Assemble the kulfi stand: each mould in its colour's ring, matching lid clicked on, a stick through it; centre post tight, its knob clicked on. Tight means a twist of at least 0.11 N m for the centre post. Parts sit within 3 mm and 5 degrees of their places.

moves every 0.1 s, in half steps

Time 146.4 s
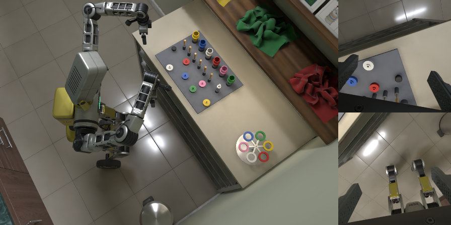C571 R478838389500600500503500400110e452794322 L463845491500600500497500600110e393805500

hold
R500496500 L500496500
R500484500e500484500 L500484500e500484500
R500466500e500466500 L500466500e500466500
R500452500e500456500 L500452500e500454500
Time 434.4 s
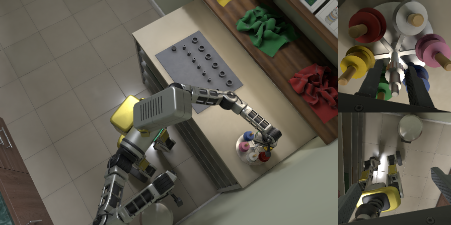C571 R495799266500600500443500418110e441774230 L632883333500600500406500533036e578832381

L500500500500460500500
L500500500500422500500
L500500500500402500500
L500500500500398500500e496514494
L500500500500398500500
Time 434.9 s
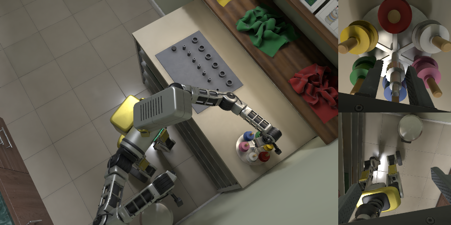C571 R495799266500600500443500418110e441774230 L632883333500600500409500458036e578833381

L500498498500406500500
L500484500500440500500
L498468502500478500500
L496456504498496496500
L494458508494500494500
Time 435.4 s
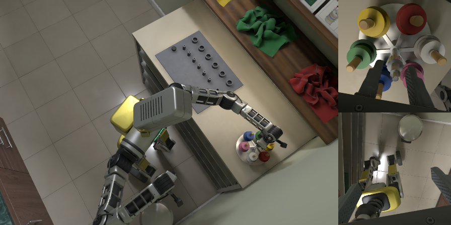C571 R495799266500600500443500418110e441774230 L631876333502600499430500429036e578833382

L494470508485500485500
L494480508479500479500
L492484508475502477500
L489484509475502477500
L489484511475500475500
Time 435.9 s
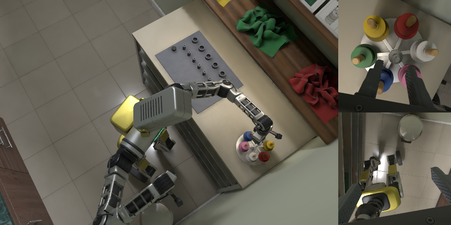C571 R495799266500600500443500418110e441774230 L629870336522595479430500429036e575836400

L489482511473500475500
L489480511473500477500
L489482509477500479500
L492486508483500483500
L494492506489502489500
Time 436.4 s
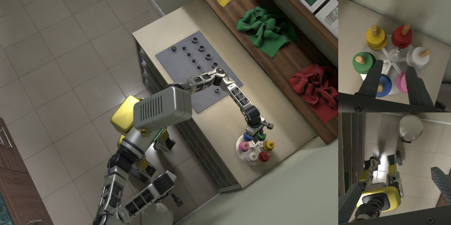C571 R495799266500600500443500418110e441774230 L626865338540583461430500429036e568837418

hold
L500500500498500498500
hold
hold
hold
Le496520494
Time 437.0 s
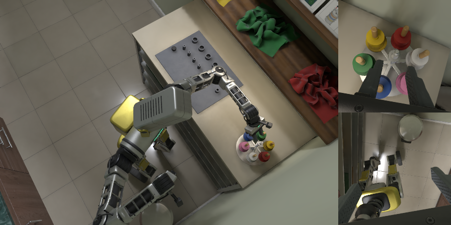C571 R495799266500600500443500418110e441774230 L626865339541582460430500429036e567836421

Le495542480
Le491552476
L500500500e490554469
Le490554463
L500500500e488556459
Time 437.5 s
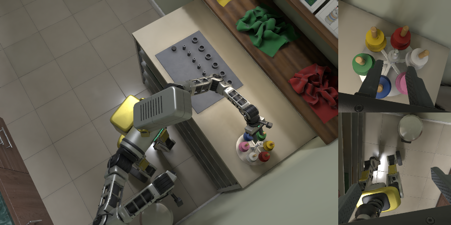C571 R495799266500600500443500418110e441774230 L626865338541582460429500429036e565849414

Le486554453
Le485550449
Le483548445
L500500500e483544439
Le487532451
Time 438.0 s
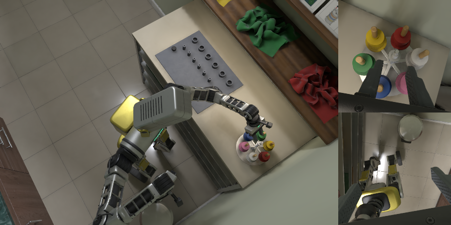C571 R495799266500600500443500418110e441774230 L626865339541582459429500429036e561863400

L500500500
hold
hold
L491500518500496500500e495498524
L478500537500494500500e487498551
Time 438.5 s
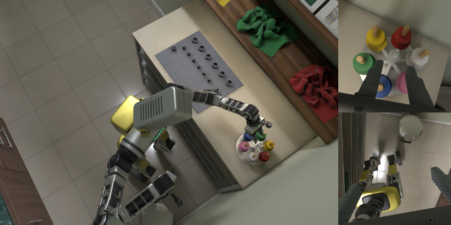C571 R495799266500600500443500418110e441774230 L625865340541582460430500428036e559864399

L463500562500492500500
L452500580500488500503
L447500589500486498500
L445500595500486498500
L443502595500486500500
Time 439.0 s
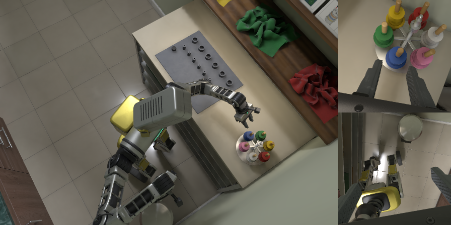C571 R495799266500600500443500418110e441774230 L613865361547581465438501421039e547867418

L443502595500486500500
L445502595500486500500e419502562
L445502595500486500503e415502552
L445500595500486500500e412510531
L443502595500486500500e406506529
